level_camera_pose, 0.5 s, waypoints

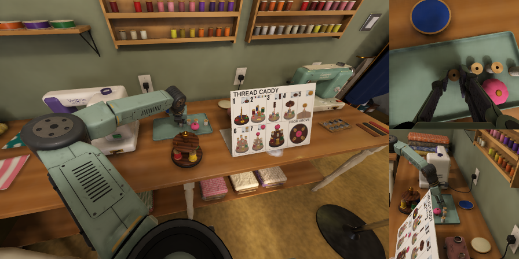R -80 501 595, 0 90 43, 100 0 2, 23. Base. Camera 537, 0 68 73, 100 0 0
R480625399500590543600500502023 B500500500

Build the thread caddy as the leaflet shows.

R480612396498590543600500506000
